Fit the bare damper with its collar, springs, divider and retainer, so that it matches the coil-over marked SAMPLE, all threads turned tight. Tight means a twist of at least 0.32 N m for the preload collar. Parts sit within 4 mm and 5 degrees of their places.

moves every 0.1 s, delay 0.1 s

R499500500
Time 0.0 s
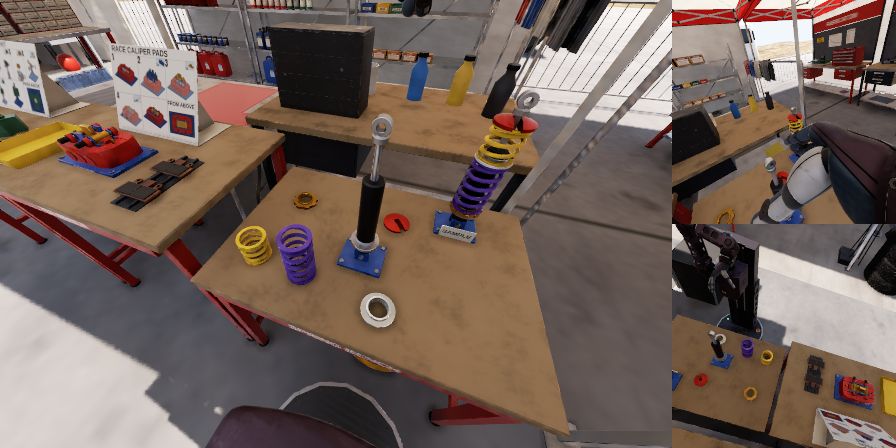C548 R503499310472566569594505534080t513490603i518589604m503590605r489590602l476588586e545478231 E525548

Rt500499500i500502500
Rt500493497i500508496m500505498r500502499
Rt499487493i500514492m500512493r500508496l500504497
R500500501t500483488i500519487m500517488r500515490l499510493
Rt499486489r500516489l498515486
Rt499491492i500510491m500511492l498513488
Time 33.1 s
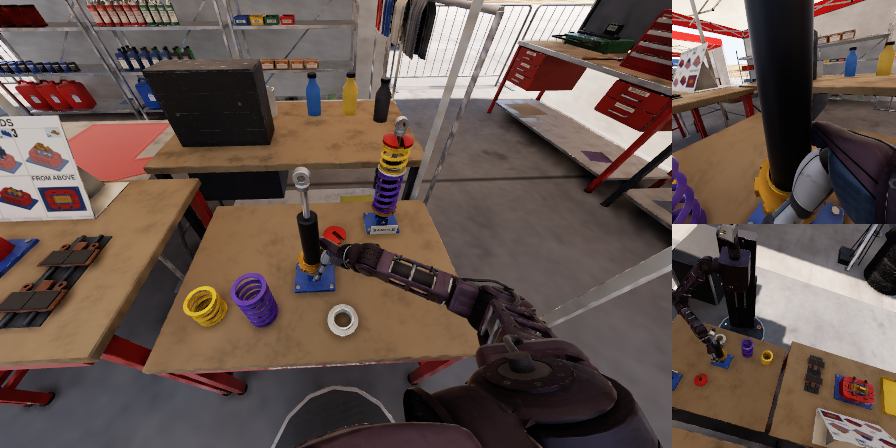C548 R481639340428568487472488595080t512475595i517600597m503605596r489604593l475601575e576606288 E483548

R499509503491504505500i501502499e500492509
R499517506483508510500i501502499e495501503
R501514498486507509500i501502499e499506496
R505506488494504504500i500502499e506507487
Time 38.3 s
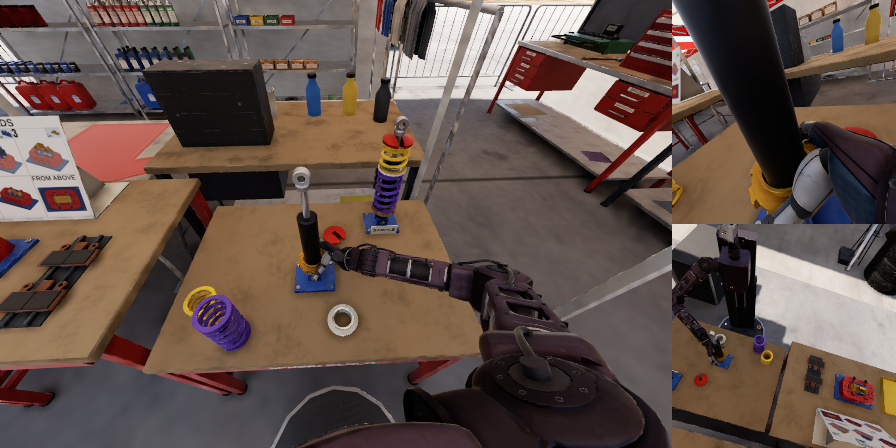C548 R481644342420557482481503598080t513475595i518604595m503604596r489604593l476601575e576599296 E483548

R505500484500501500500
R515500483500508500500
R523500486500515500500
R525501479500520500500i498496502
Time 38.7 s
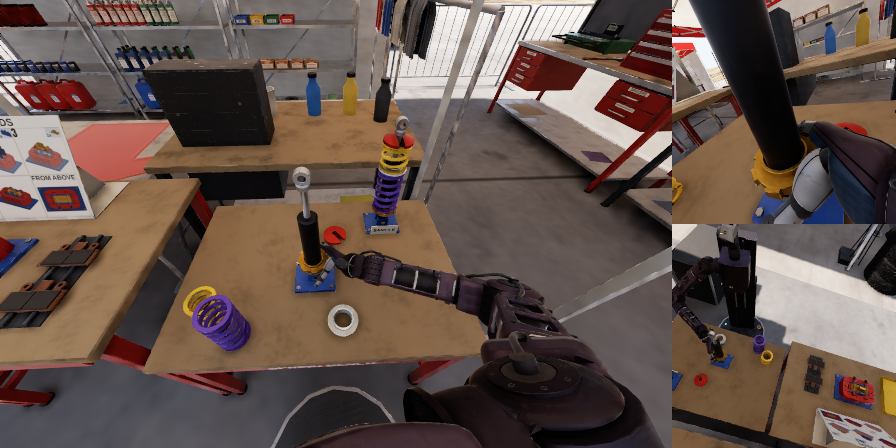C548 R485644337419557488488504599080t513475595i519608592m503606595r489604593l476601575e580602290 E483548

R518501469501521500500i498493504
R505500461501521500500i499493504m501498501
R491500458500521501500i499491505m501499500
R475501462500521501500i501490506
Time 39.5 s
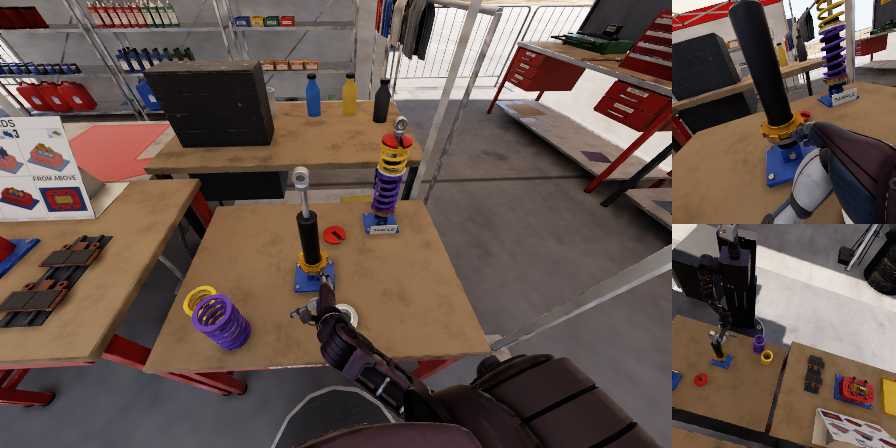C548 R477644316427557537547503588080t512475595i515600596m503604596r489604593l476601575e558628245 E483548

R487500488500502500500i502502500e494501500
R531501490500490501500i501506498e550490506
R563500501500479501500i500506497e596471523
R567500527500474500500e601454551
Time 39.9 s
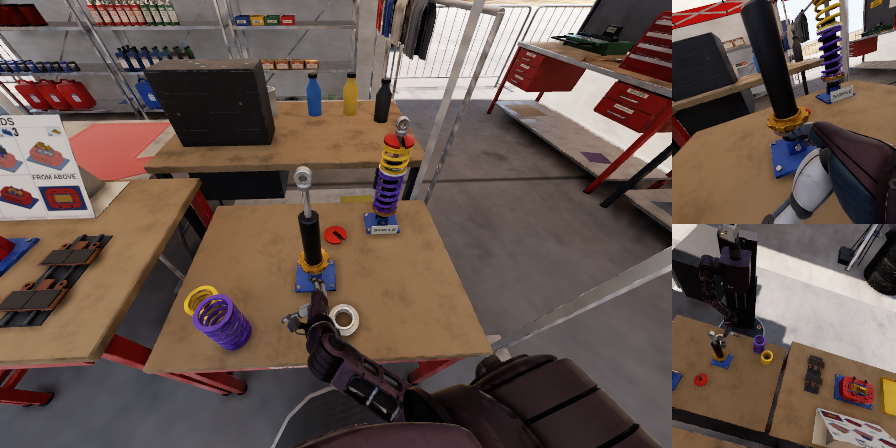C548 R479645313426557535544503590080t513475595i518601597m504604596r489604593l476601575e556629244 E483548

R552499552500473500500e577444571
R521499566499474500500
R493498566499474500500
R467497549500475500500
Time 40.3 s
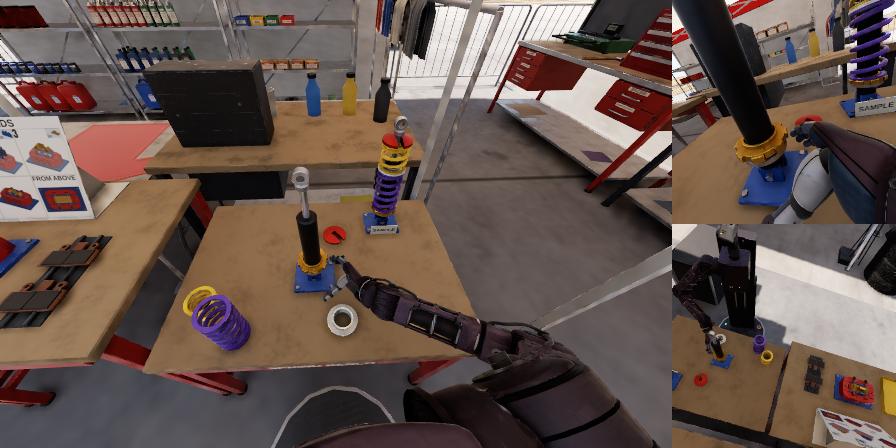C548 R494645332418557504508504600080t513475595i518603595m504604596r489604593l476601575e585610269 E483548

R456496526501477499500
R470497503501485499500
R493499489501495499500
R513500484500507500500
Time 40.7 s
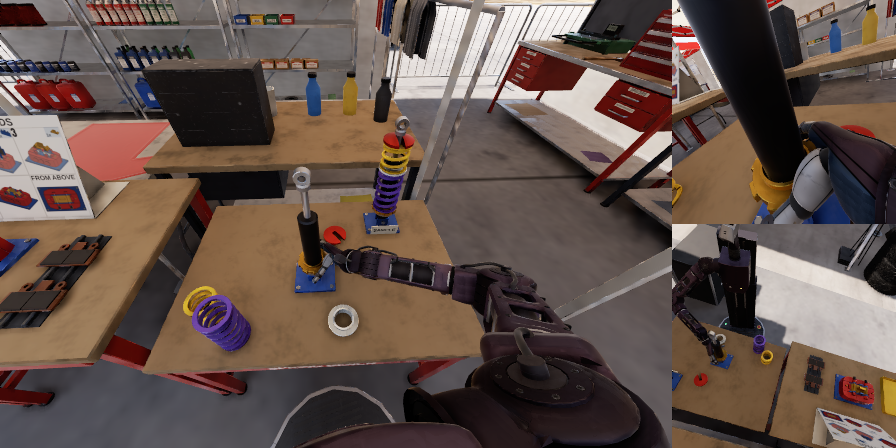C548 R482645339420557483482503598080t513475595i518603595m504604596r489604593l476601575e578599294 E483548

R523500485500515500500
R523501478500519500500
R516500469500521500500i498494504m500498501
R504500461500521500500i499493504m500498500
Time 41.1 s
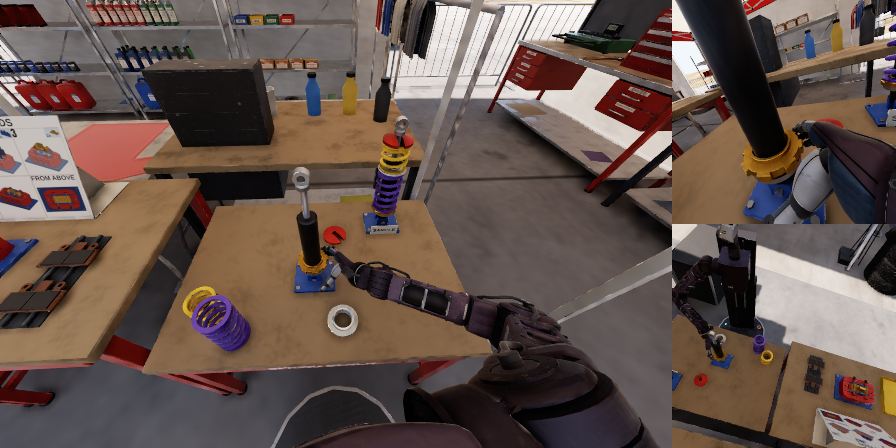C548 R490645333418558500502504600080t513475595i518609591m503605596r489604593l476601575e583606280 E483548

R490500458501521501500i500491505m500499500
R475501462501521501500i501489506
R462501469500521500500i502489506
R451501482499520500500i503490506e424530462
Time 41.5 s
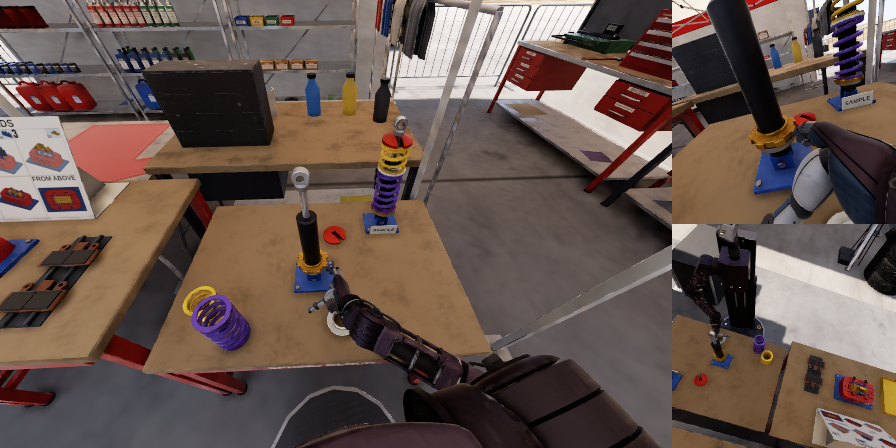C548 R486645319422557525533503594080t512475595i514607592m503604596r489604593l476601575e574622255 E483548

R446500493499518501500i503490506e428520486
R460500493500511500500i504495504e456509501
R486500487500503500500i502502499e492501500
R531501490500490500500i500506497e546490501
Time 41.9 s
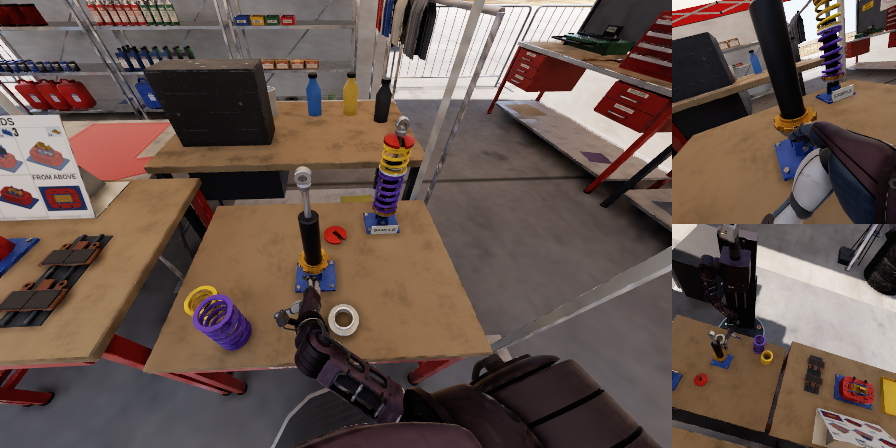C548 R471645314429557541552503585080t513475595i518597599m503604596r489604593l476601575e549630245 E483548

R564501502500480500500e592472517
R568499527500474500500i499504498e600455547
R551499552500473500500e576445570
R521499567500474500500e539449582
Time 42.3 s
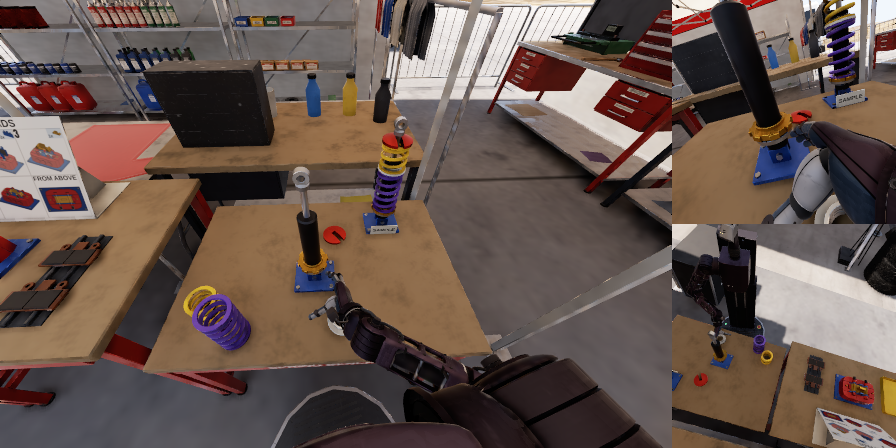C548 R491645319420557520526503597080t513475595i517603595m503604596r489604593l476601575e576621254 E483548

R493498566499475500500e505459582
R467497549500475500500
R455496528500476500500
R466497511501484500500
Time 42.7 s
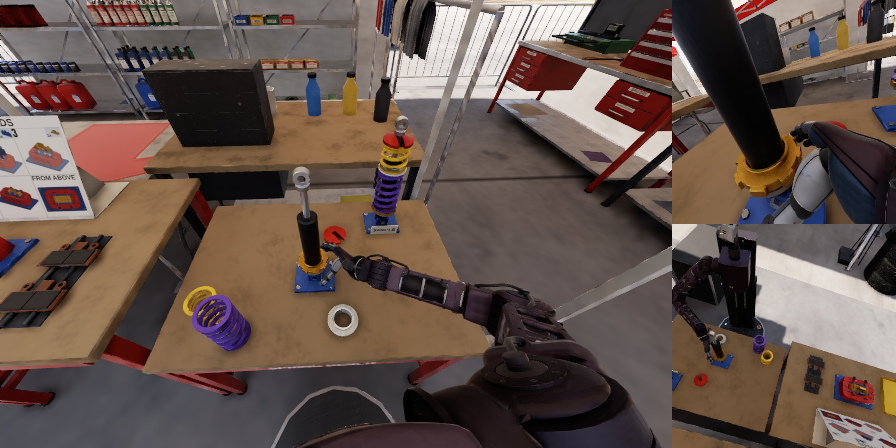C548 R486645340418557490490504599080t513475595i517604595m503604596r489604593l476601575e582603285 E483548

R487498504501494499500
hold
hold
hold
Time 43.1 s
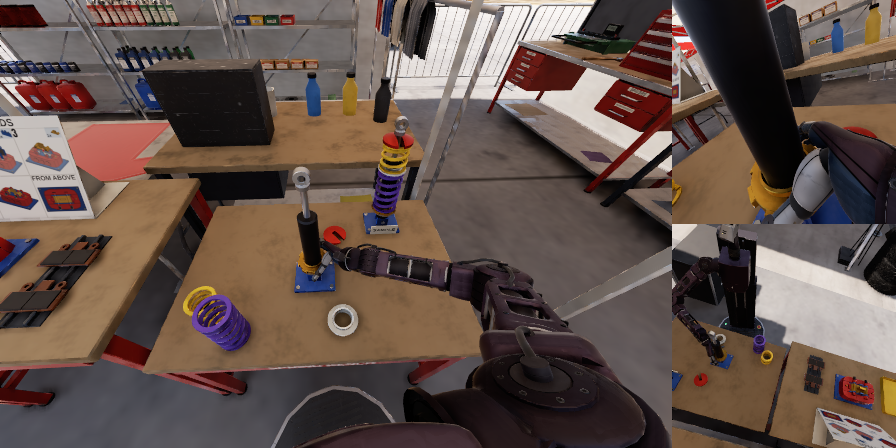C548 R481645342420557482481503598080t513475595i517604595m503604596r489604593l476601575e576598296 E483548

hold
R498500499
R498500500
R498500500
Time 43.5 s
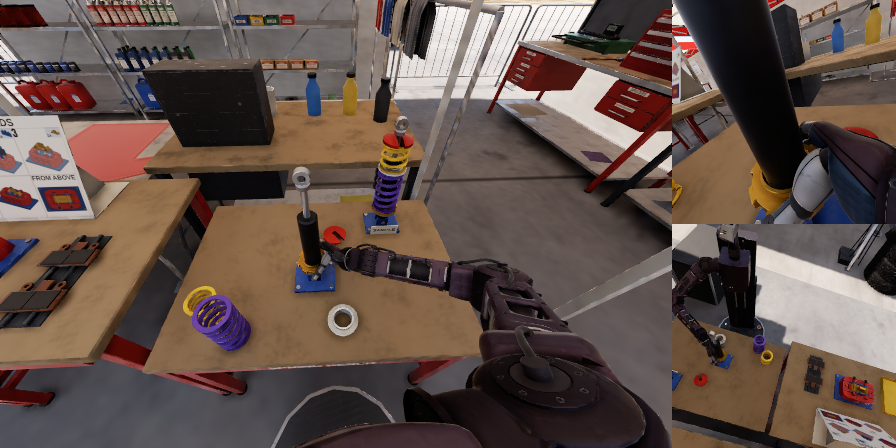C548 R481645342420557482481503598080t513475595i517604595m503604596r489604593l476601575e576598296 E483548

hold
hold
hold
R502500491
R505501483500501500500
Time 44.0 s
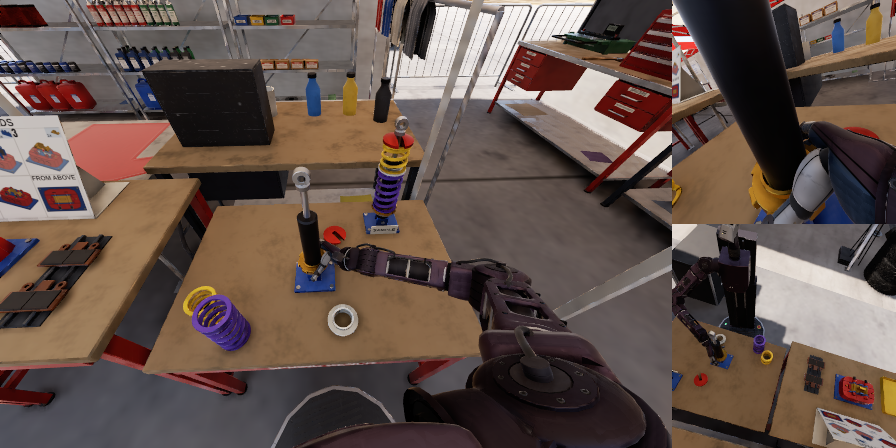C548 R481645342420557482481503598080t513475595i517604595m503604596r489604593l476601575e576598296 E483548

R515501484500508500500
R523500487500516500500
R525501479500520500500
R518500468500521500500i499494504
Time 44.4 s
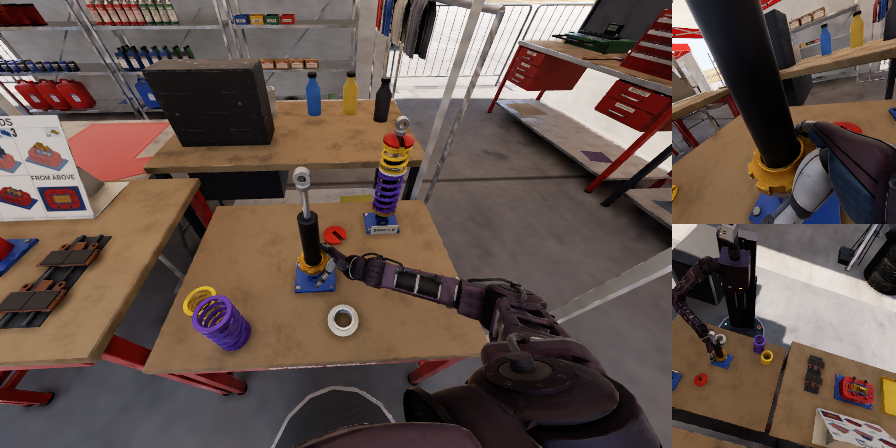C548 R486645337419557491491503600080t513475595i518608592m503606595r489604593l476601575e581604285 E483548

R505500460500521501500i500492505
R491500458500521501500i501489507e477536438
R475501462500520500500i502488507e458536444
R461501469500520500500i502487507e439535449
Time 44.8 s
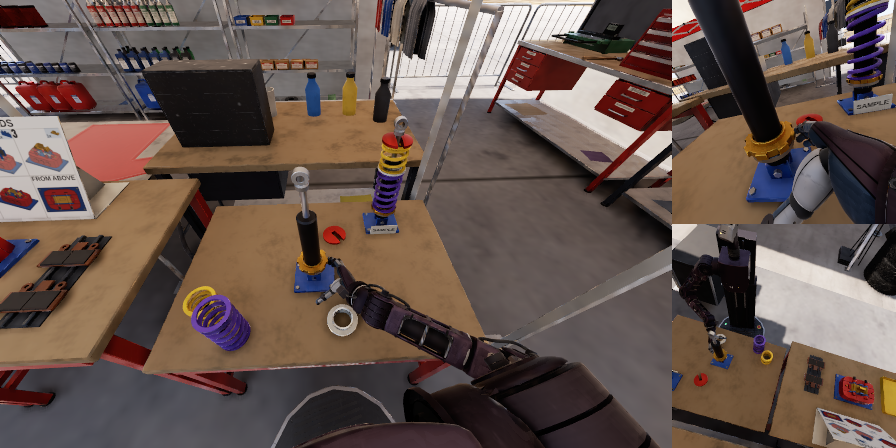C548 R490645324419557516521503598080t512475595i516610591m503604596r489604593l476601575e578618261 E483548

R451501482500520500500i503488507e426529462
R447501493500518500500i504489506e428520484
R461500492499511501500e454509495
R486500486499502501500i502496502
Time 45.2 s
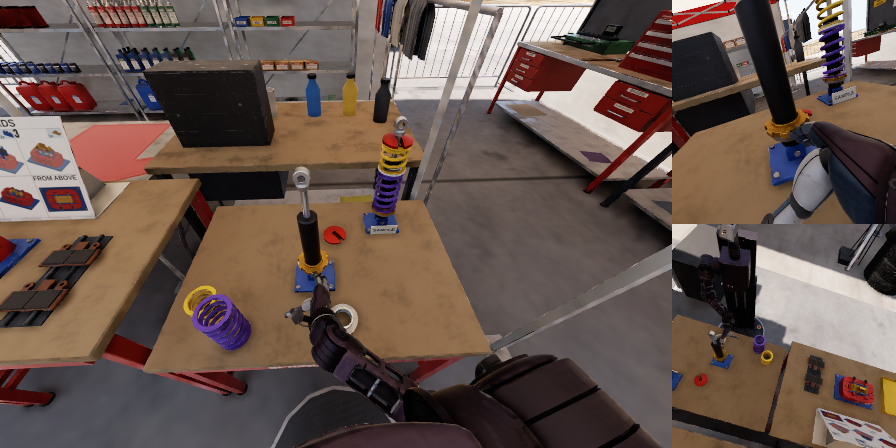C548 R474645317428557539549503587080t513475595i517599597m503604596r489604593l476601575e552630245 E483548

R530501490500490500500i500505498
R564501502501480500500i499508497
R568500528500474500500i499507497
R551499551500473500500i499503498
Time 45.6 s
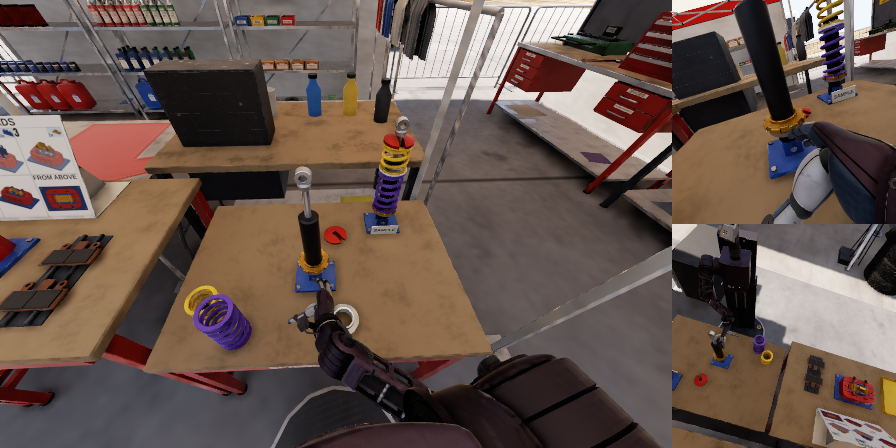C548 R483646313424557532540503591080t513475595i519600597m503604596r489604593l476601575e566626246 E483548

R520499566500474500500
R493499567499474500500
R467498549500475500500
R456497526501477499500
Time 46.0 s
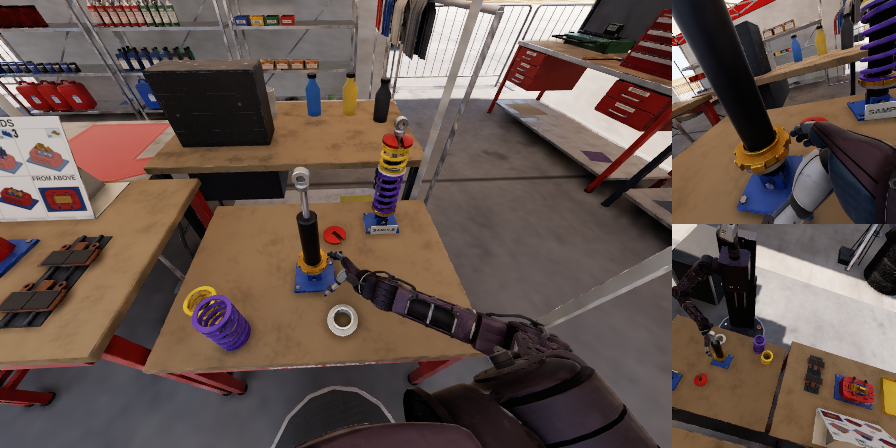C548 R492646335418557500503504600080t513475595i518603595m503604596r489604593l476601575e584607278 E483548

R468497502501485499500
R492499488500495499500
R512500484500506500500
R522500486500515500500
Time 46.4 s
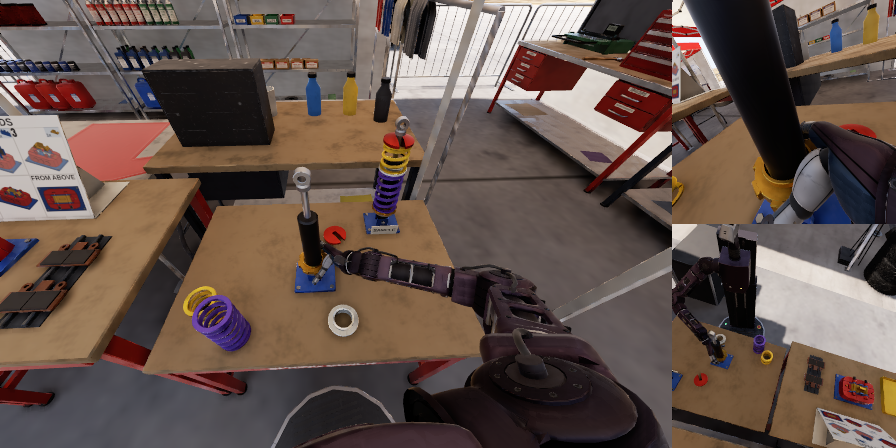C548 R482645339420557483482503598080t513475595i518603595m503604596r489604593l476601575e578600293 E483548

R523501479500520500500
R517501469500521500500i499494504
R504500461500521500500i499494504m501498501
R490500458501521500500i500492505
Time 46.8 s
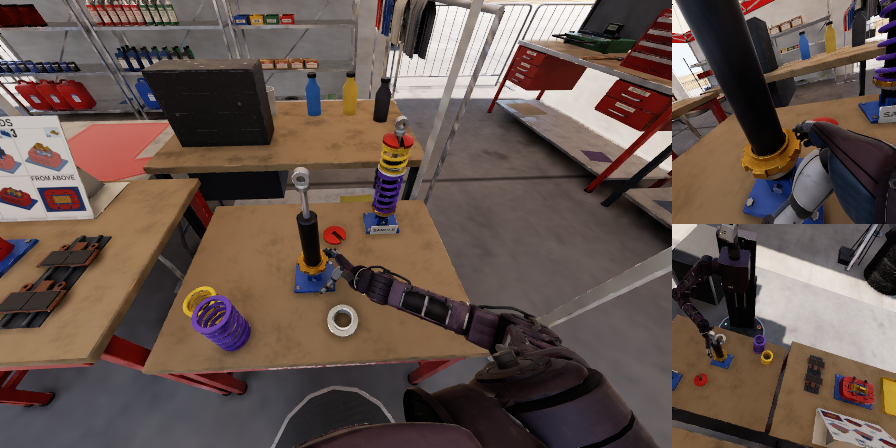C548 R491645332418557503506504600080t513475595i517609592m503605596r489604593l476601575e582611273 E483548

R474501462501521500500i501490506e455539439
R461501469500521500500i502489506
R450501482499520501500i503489507e424529461
R446501493499518501500i504488507e428518485
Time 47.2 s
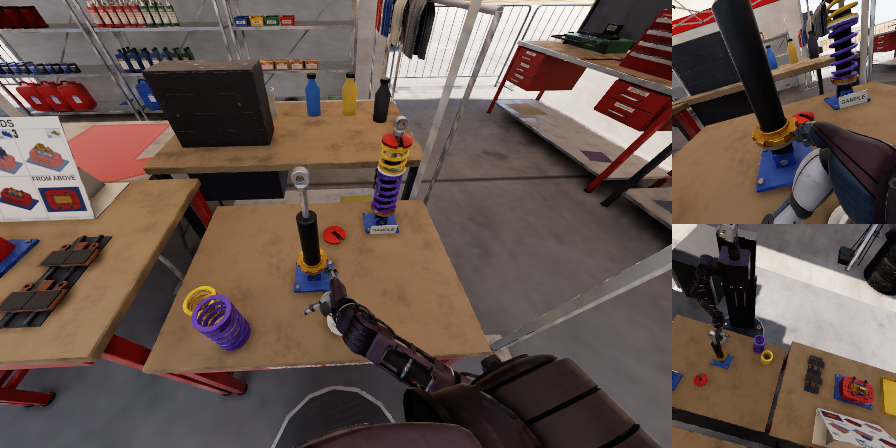C548 R484645318423557529537503593080t512475595i514608592m503604596r489604593l476601575e565626248 E483548

R459502493499510500500m500501500e456508500
R485500488500502500500i502501500e493501500
R531500490500490500500i501506497e547491501
R564501502500480500500i500506497e592474518
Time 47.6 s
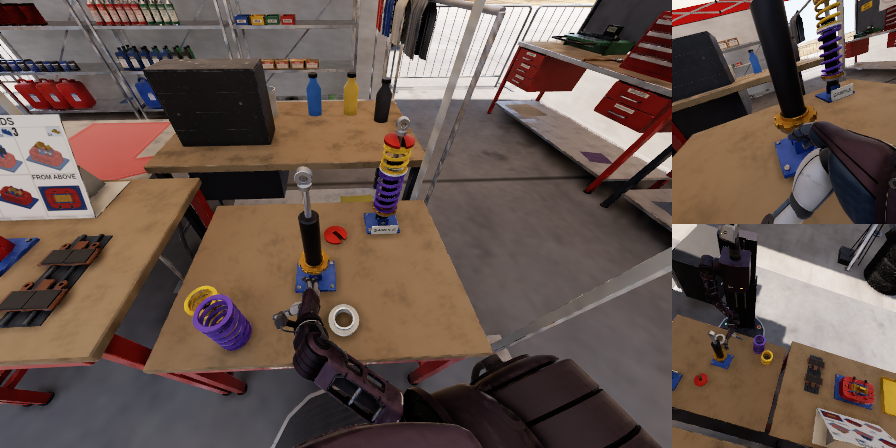C548 R471645313429557541552503585080t513475595i518597598m503604596r489604593l476601575e549630243 E483548

R567500527500474500500e600457549
R551499552500473500500e578446573
R521499566500474500500
R493498567499474500500e506459585
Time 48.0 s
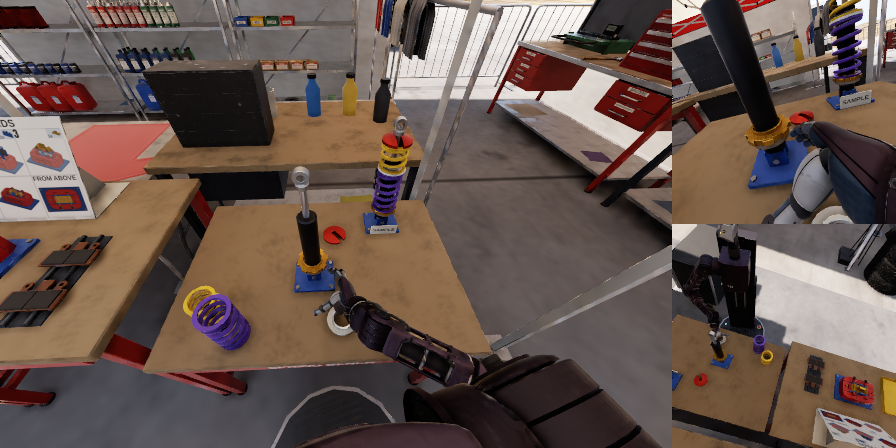C548 R493646322419557516522503598080t513475595i518603596m503605596r489604593l476601575e582616260 E483548

R467497548500475500500e481469577
R454496528501477500500e470472567
R466498511501485499500e477481542
R486499504
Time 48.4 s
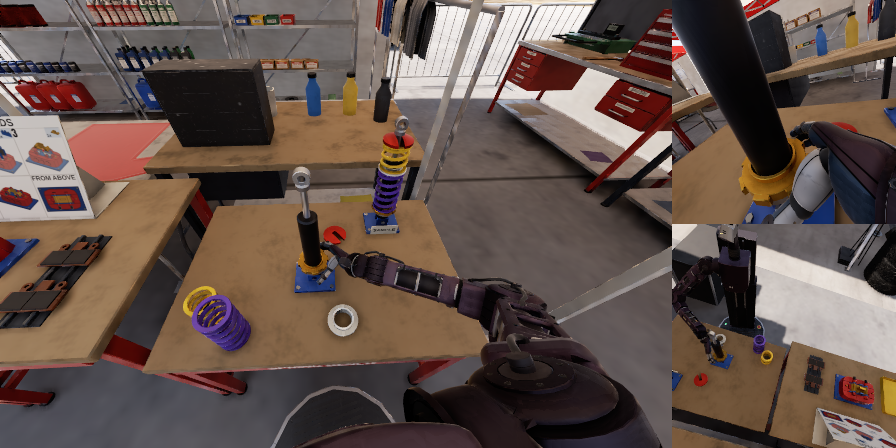C548 R484645341419556487486503599080t513475595i518603595m503605596r489604593l476601575e578602291 E483548

hold
hold
hold
R500500491
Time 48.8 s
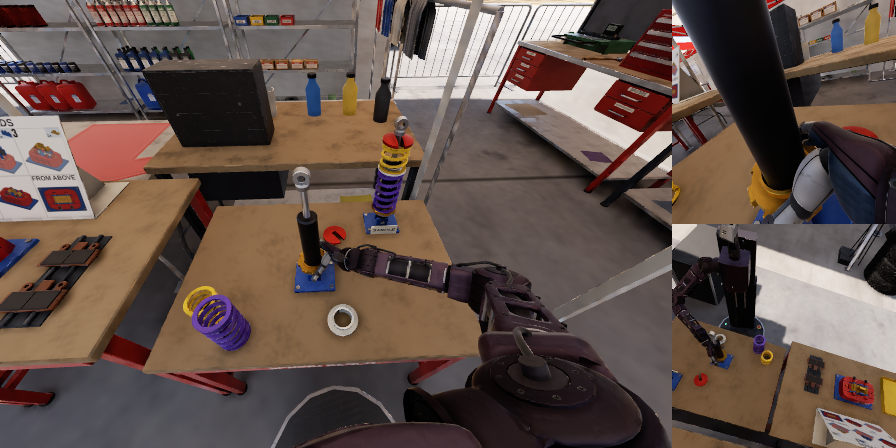C548 R481645342420557483481503598080t513475595i518603595m503605596r489604593l476601575e576600295 E483548

R505500483500501500500
R515500483500508500500
R523500486500515500500
R523501479500519500500
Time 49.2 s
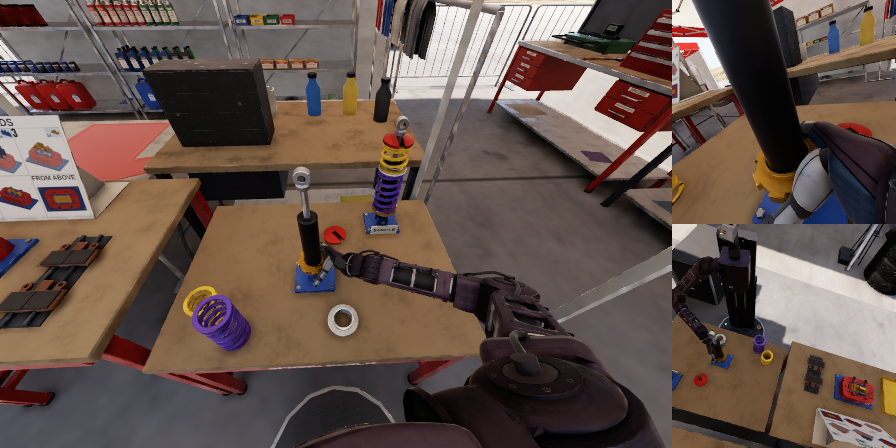C548 R484645338419557486485503599080t513475595i519607593m503606596r489604593l476601575e579603289 E483548

R517501469500520501500m501497501
R505501460500521501500i499492505
R491501458500521500500i500489506m501498500
R474500462500521500500i501488507e454536439
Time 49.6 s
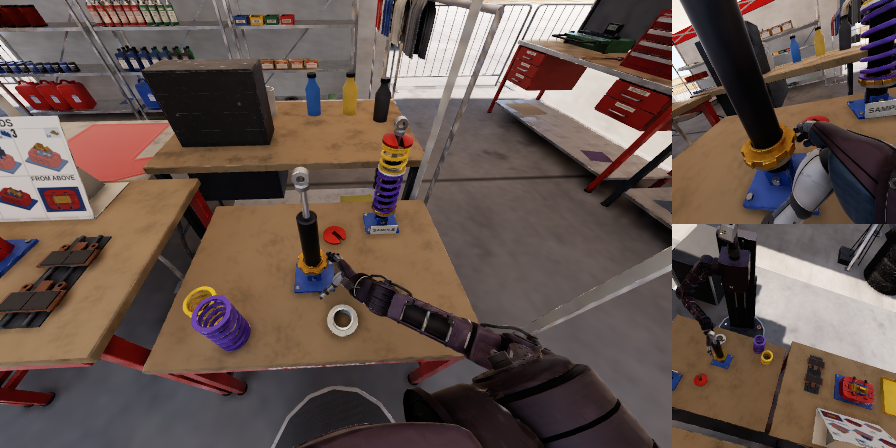C548 R491645328418557509514503599080t512475595i516611590m503604596r489604593l476601575e580615265 E483548

R461501468500521500500i502487507e437533446
R451501482500520501500i503488507m500501500e424526460
R448501493499518500500e428517482
R461500492499511500500i503494504e457508498
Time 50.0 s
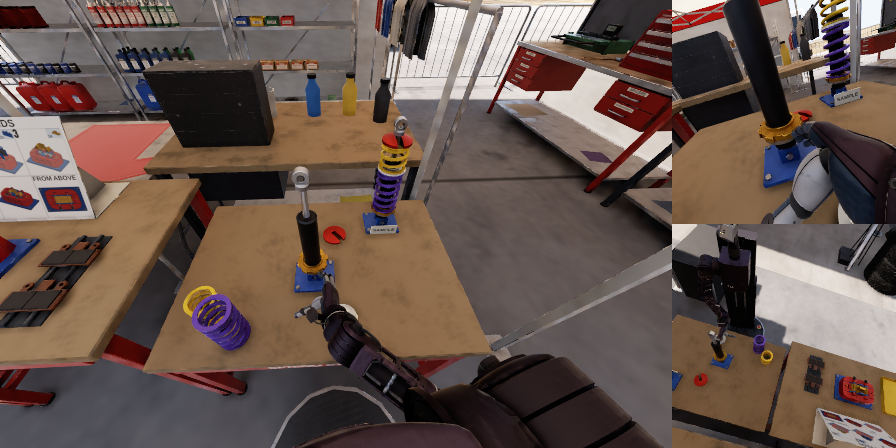C548 R479645317425557534544503590080t512475595i516601596m504603596r489604593l476601575e557629243 E483548

R484500486500502500500i502497502e494501503
R522501487500492501500i500505498e540493502
R551501495500484501500i499507496e576482511
R560500514500480500500e589469532
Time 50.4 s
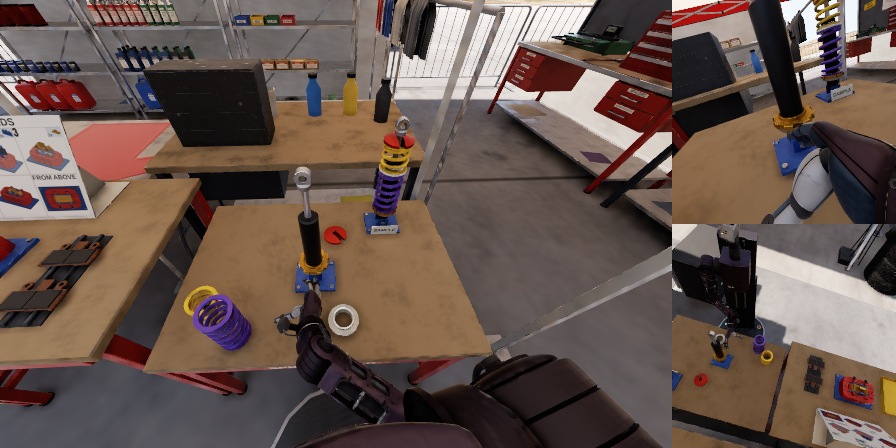C548 R474646312427557538549503587080t513475595i519597599m504604596r489604593l476601575e553630242 E483548

R552499532500479500500i499503498e578459551
R536499549500479500500
R518500555500479500500
R496499553500480499500
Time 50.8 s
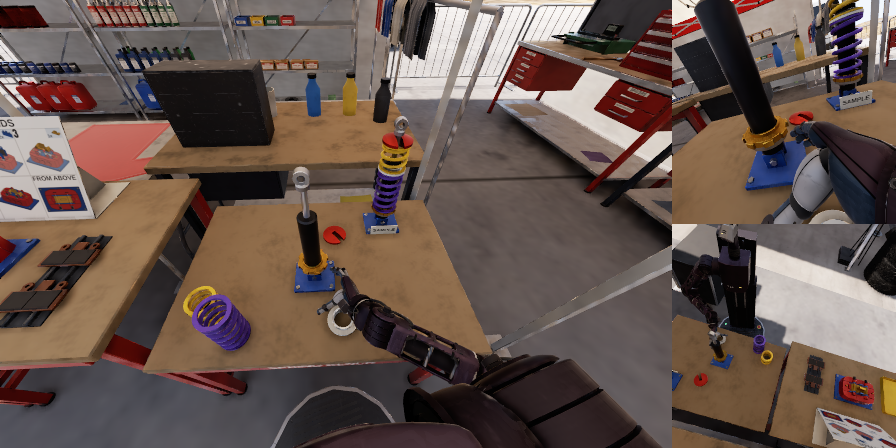C548 R494646323419557515521503598080t513475595i518603595m504604596r489604593l476601575e583615260 E483548

R482498545500482499500
R480498521500488499500
R486500495500497499500
R497501475500507500500
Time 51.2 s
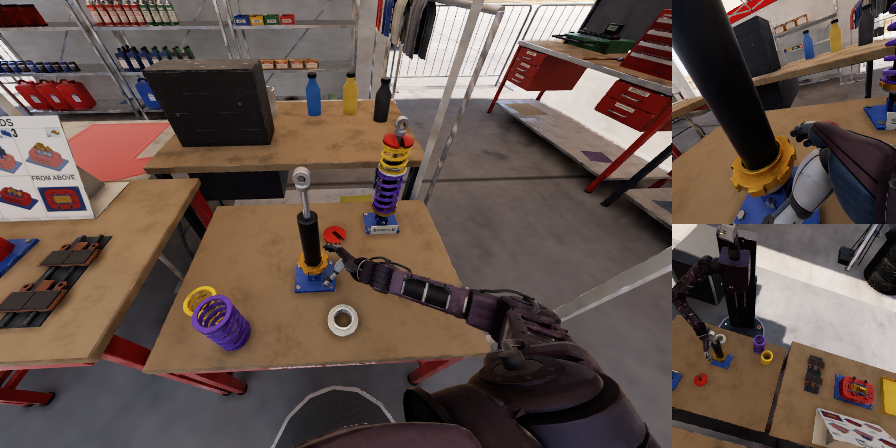C548 R491645339418557496497504600080t513475595i517603595m504604596r489604593l476601575e583604283 E483548

R505501467501515500500e501526454
R501500461501519500500
R489500458500520500500i501493505
R474500462500520500500i502491506
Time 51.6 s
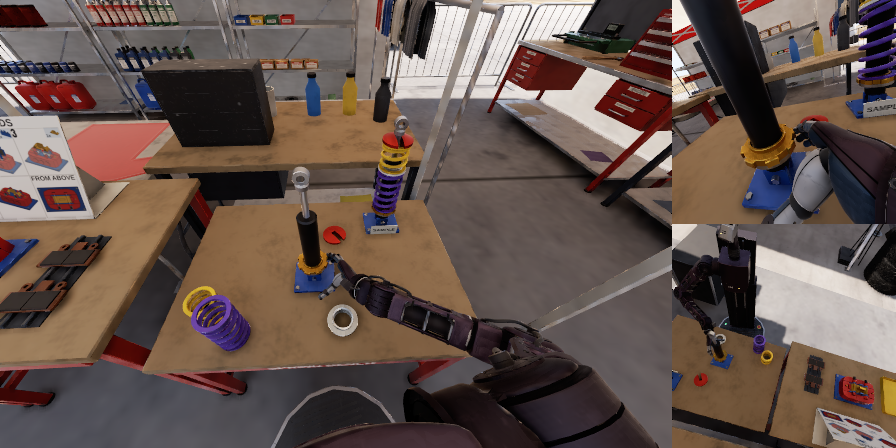C548 R491646328419557510514503599080t513475595i516610591m503605596r489604593l476601575e582613268 E483548

R461501469500520500500i503490507
R451500481500520501500i504487508e426531461
R448500490500518500500i504489507e427521479
R458499488500511500500i504483511e450510489
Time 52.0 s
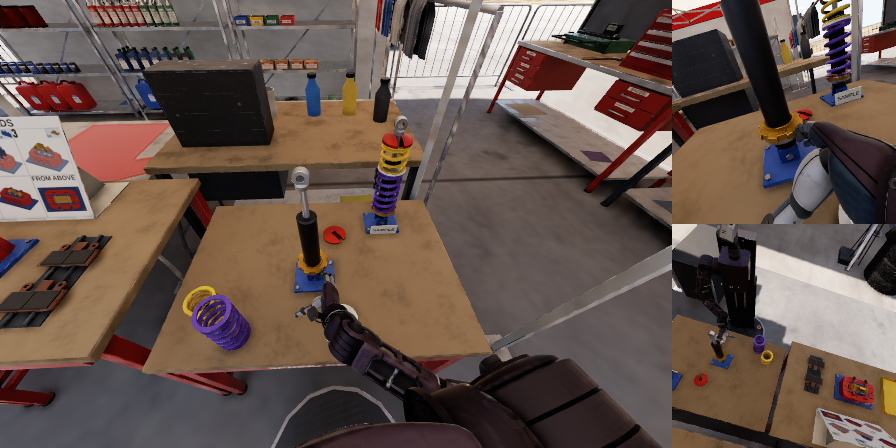C548 R479646317425557534544503590080t512475595i514614587m503604596r489604593l476601575e560628247 E483548

R478499484500501501500i508477516e485502491
R520501489500487500500i508473518e543491499
R561502503500478500500i501497502e593474519
R570500528501473500500i499507497e602456550
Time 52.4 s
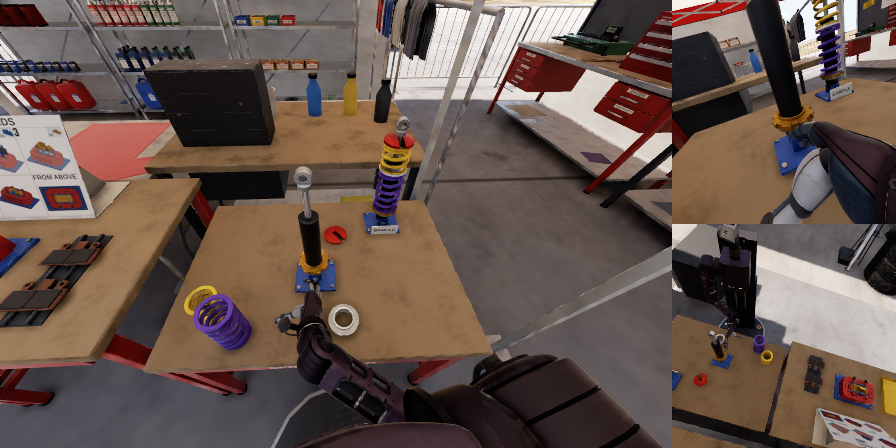C548 R475646313427557538548503588080t512475595i519596599m503604596r489604593l476601575e555629243 E483548

R553499552500473500500i498509495e579446573
R520499566499474500500i499506497e538450584
R492499566500474499500e505458585
R467498548500475500500e482467578
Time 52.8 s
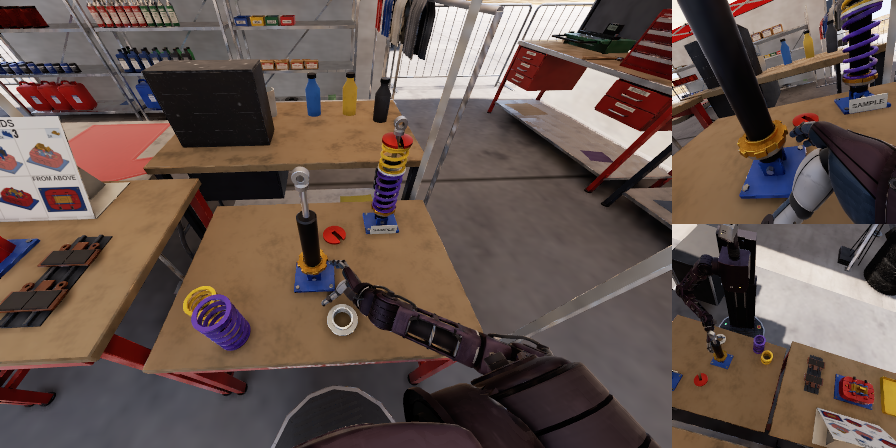C548 R494646329418557508512504599080t513475595i518603596m504604596r489604593l476601575e584611269 E483548

R455497527501477500500
R467498511501485499500
R487499503
hold
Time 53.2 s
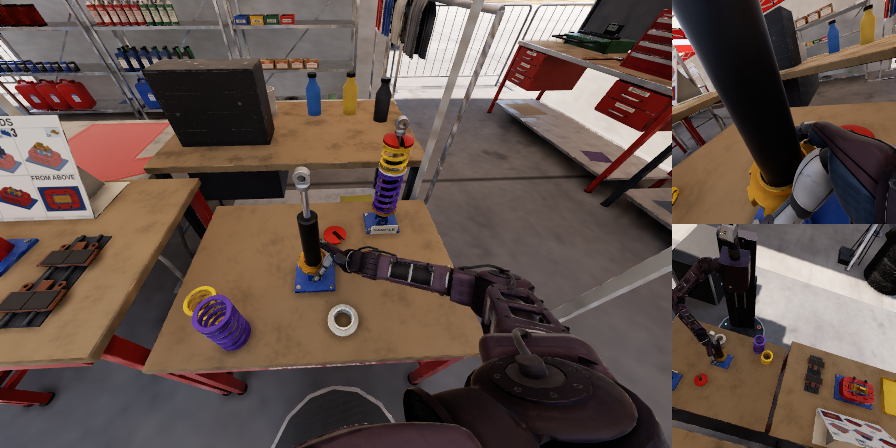C548 R481645342419556483482503598080t513475595i518604595m504604596r489604593l476601575e576599295 E483548

hold
hold
R498499499502498499500t500502501i500497501m500499500r500496502l501497503
R499497499504495499500t500507504i500494503m500497501
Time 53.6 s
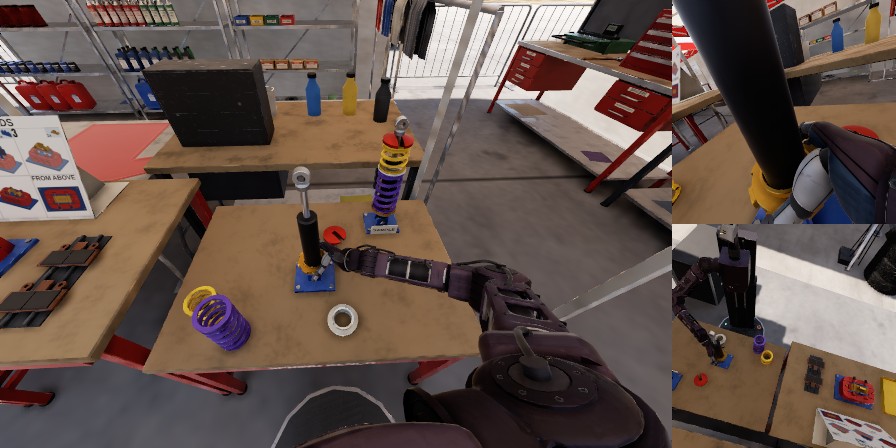C548 R481645342420557483481503598080t513475595i518604595m504604596r489604593l476601575e576599296 E483548

R500495498507492498500t500502502i500497502m500496503r500497502
R501494497510490497500t500504502i500498501m500499500
R501493497511488497500t501513505i500493503m500496501
R501493497510488497500t500501500i500499501m500499501
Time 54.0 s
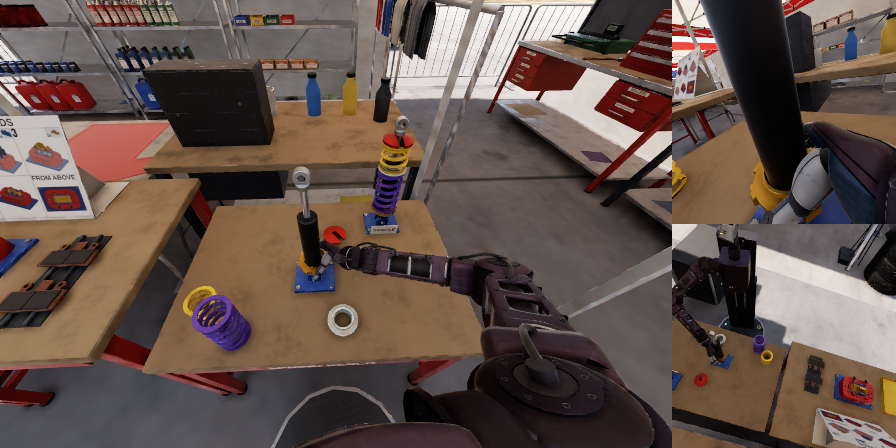C548 R481644341423561480471495596080t513479598i518600598m504601598r489601595l476598578e576595298 E483548

R501495498508490498500t500507503i500495502m500497502
R501497498505493499500t500493497i500504498m500501501
R501498499503497499500
R500499499
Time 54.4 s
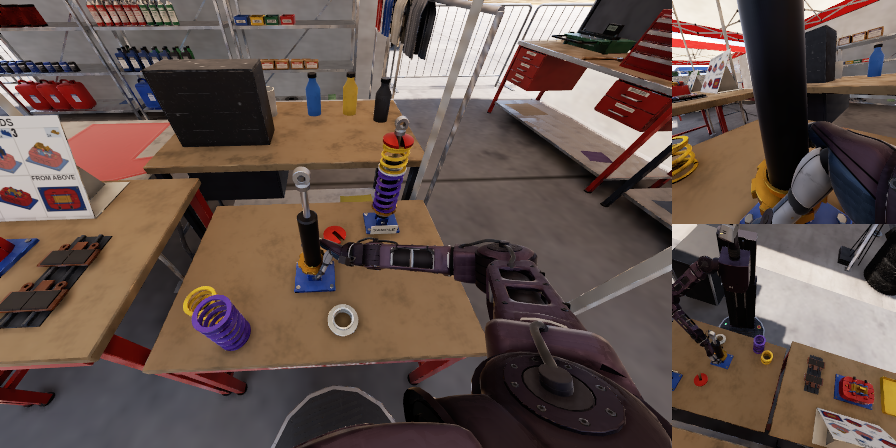C548 R482642340428565477457484589080t513485600i518595599m504599599r489601596l476598578e577589302 E483548

hold
hold
Rt503499501i502506497m500497503r500492504l498494505
Rt502508505i503507497m500497504r499488504
Rt499512506i502506497r498488504l497490507
